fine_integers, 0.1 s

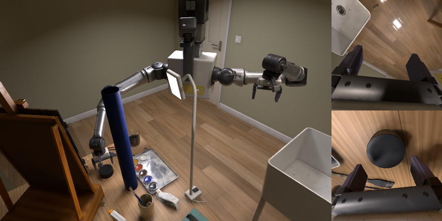R 591 -427 83, 0 0 -100, 74 -68 0, 94. L 288 441 543, 0 0 -100, 0 -100 0, 94. Camera 1246 288 1032, -78 -31 -54, -34 94 -4
59068,-42665,8340,-28759,-12604,23,9400,28755,44074,54319,31411,4,-6,9400

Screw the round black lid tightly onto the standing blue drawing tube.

59071,-42673,8343,-28763,-12602,25,9400,28786,44072,54359,31416,2,4,9400
